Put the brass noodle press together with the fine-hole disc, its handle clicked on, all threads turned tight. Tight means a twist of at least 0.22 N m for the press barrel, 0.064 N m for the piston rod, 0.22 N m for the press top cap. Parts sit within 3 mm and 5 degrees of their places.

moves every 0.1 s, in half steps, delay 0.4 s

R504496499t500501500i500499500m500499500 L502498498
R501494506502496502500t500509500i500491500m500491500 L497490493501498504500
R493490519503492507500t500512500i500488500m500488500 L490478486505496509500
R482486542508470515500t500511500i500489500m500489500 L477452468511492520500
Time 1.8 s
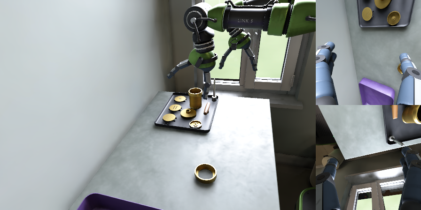C531 R580601481500600500413500549126t500425646i512574647m488574647e643516465 L518590425458588523576548457126t500575645i512426647m488426647e604527377

R468480562515438524500t500510499i500490499m500490499 L465422448516490531500
R458474577520408525500t500511500i500489500m500489500 L462394428520486539500
R453472584525388520500t500511500i500489500m500489500 L469376412521484546500
R450468592527376510500t500512500i500488500m500488500 L482366406521484546500
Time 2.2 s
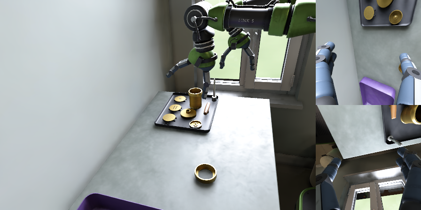C531 R579601483498600501412498547112t500435646i512564647m488564647e643516465 L517588424456586524576550458126t500575645i512426647m488426647e604528376

R451466598528366500500t500511500i500489500m500489500 L495362402519484545500
R460462603528362490500t500505500i500497500m500497500 L508368406518484543500
R474460607525362482500t500517498i500487499m500487499 L519380414514486539500
R496456607520364475500t500504500i500497500m500497500 L522402433511488532500
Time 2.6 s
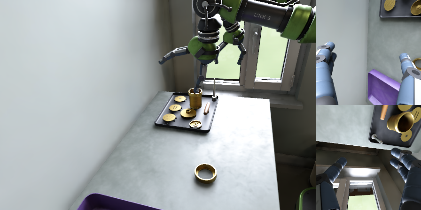C531 R571597496483598506401483500087t500447646i512551647m488551647e643517465 L510572413437572529566569470126t500575645i512426647m488426647e610535369

R514452605511366469500t500516498i500487499m500487499 L522428451509492524500
R536452598504376470500t500494500i500503500m500503500 L515454470504494515500
R547456588500390474500t500494500
R550462570499418482500
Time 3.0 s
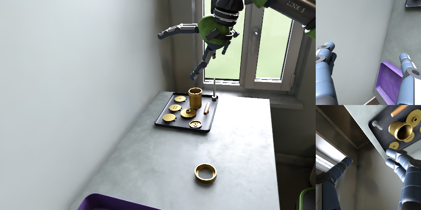C531 R565592512483598506428492431063t500461645i512541647m488541647e640511468 L511551399420553529550585482126t500575645i512426647m488426647e620542360

R545470553500448488500
R531480533501472494500
R520488517500488498500
hold
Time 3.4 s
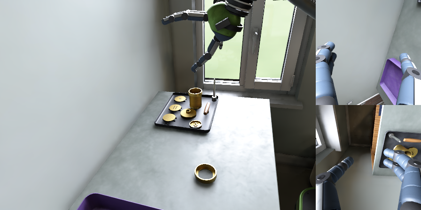C531 R569585527496600500486500401064t500459645i512540646m488540646e646516472 L513544394415546527543589486126t500575645i512426647m488426647e624545357

hold
hold
R502498498
hold
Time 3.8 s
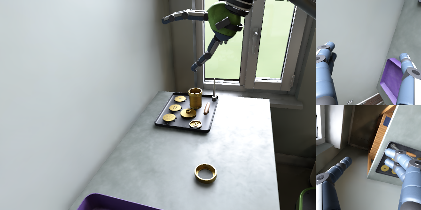C531 R574582533500600500504500400067t500457645i512542646m488542646e651521474 L513544394415546527543589486126t500575645i512426647m488426647e624545357

L504498499
R505496497 L506496499
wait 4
B501503501
B505511504
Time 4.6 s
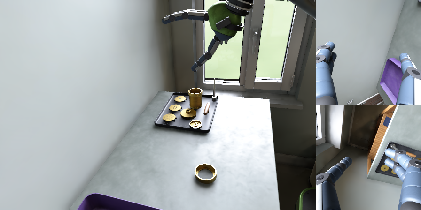C531 R574582533500600500504500400067t500457645i512542646m488542646e652521474 L513543394415546527543589486126t500575645i512426647m488426647e624545357

B510522507
B514533510
B518543513
B521551516
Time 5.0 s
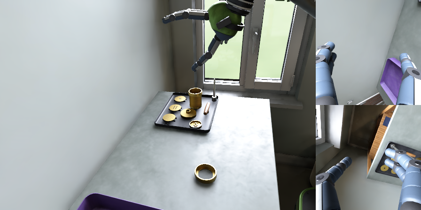C531 R574582532500600500504500400067t500457645i512542646m488542646e651521474 L513543393415546527543589486126t500575645i512426647m488426647e624545357

B523557518
B524560519
B525562519
B525560519
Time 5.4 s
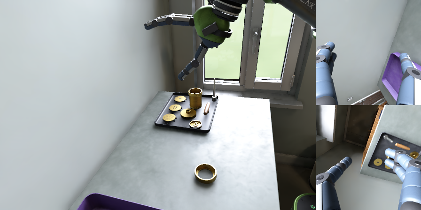C531 R556582518500600500507500400067t500457645i512542646m488542646e638521464 L500543377414546524544589487126t500575645i512426647m488426647e614545346

B524557518
B521552517
B518546515
B515537512
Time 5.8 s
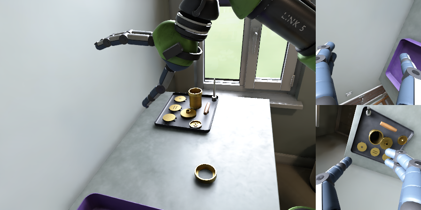C531 R526582491500600500513500401067t500457645i512542646m488542646e613521443 L478543347413546519544589490126t500575645i512426647m488426647e595545324

B512526508
B507515505
hold
hold
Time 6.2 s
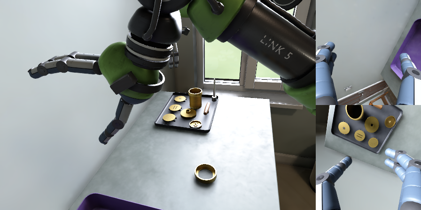C531 R503582468500600500518500402067t500457645i512542646m488542646e591521423 L462544322412546515545589492126t500575645i512426647m488426647e579545303

hold
hold
hold
hold
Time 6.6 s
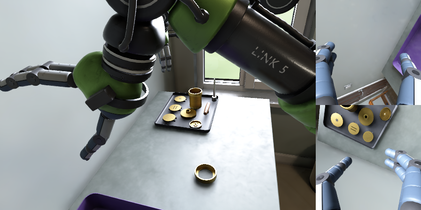C531 R497582462500600500519500402067t500457645i512542646m488542646e583522416 L458544315412546514545589492126t500575645i512426647m488426647e574545296

hold
hold
hold
hold
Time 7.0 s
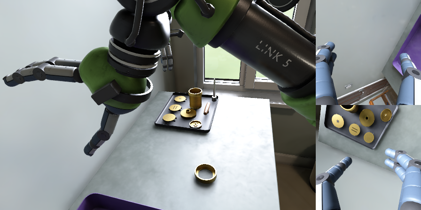C531 R498582463500600500519500402067t500457645i512542646m488542646e583521417 L459543316412546514545589492126t500575645i512426647m488426647e574545297

R504500501 L504498501
R502506498e494502501 L502506500e496506501
R500516498e494512501 L500518498e496518501
R502530498e496528501 L500532498e496532501
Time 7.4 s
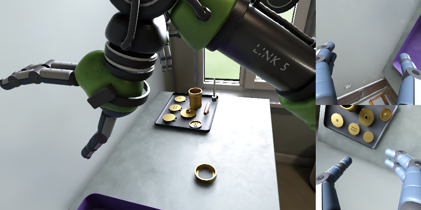C531 R498582462500600500519500402067t500457645i512542646m488542646e583521416 L458543316412546514545589492126t500575645i512426647m488426647e574545296

R502544500e496540501 L502544498e498544502
R504556501e496548501 L502556500e500552500
R504566501e496550501 L504564501e502556500
R504562501e494550501 L504562501e500556500
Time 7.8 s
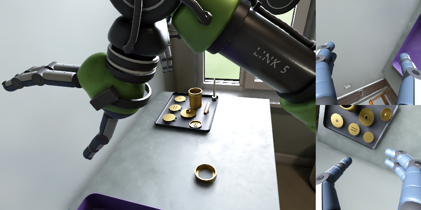C531 R498583462500600500519500402067t500457645i512542646m488542646e583522416 L458545316412546514545589492126t500575645i512426647m488426647e574546297

R502560498e494550501 L504562501e500556500
R502556498e494550501 L502558500e498556502
R502554498e496550501 L502556498e496556501
R502554498e496552501 L502554498e496554501
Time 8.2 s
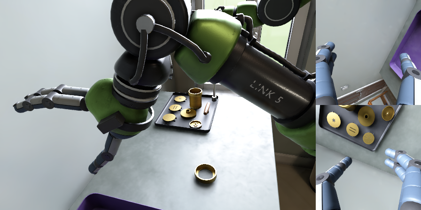C531 R498593462500600500519500402067t500457645i512542646m488542646e583530417 L458554316412546514545589492126t500575645i512426647m488426647e574553296

R504554501e496552501 L502554498e496556501
R504556501e496552501 L502556500e498556502
R504554501e496552501 L502554500e496556501
R502554498e496552501 L504554501e496556501
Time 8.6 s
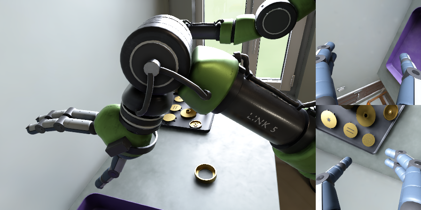C531 R498602462500600500519500402067t500457645i512542646m488542646e583539417 L458564316412546514545589492126t500575645i512426647m488426647e575563296

R502554498e496552501 L504554501e496556501
R502554498e496552501 L502554500e496556501
R502554500e496552501 L502554500e496556501
R502554500e496552501 L502554498e496556501
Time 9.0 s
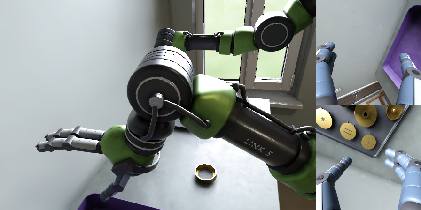C531 R498611462500600500519500402067t500457645i512542646m488542646e583548417 L458573316412546514545589492126t500575645i512426647m488426647e575572296

R502554500e496552501 L502556498e496556501
R504556501e496552501 L502556498e498556502
R504554499e496552501 L502554500e496554501
R504548499e496552501 L502548500e494554501
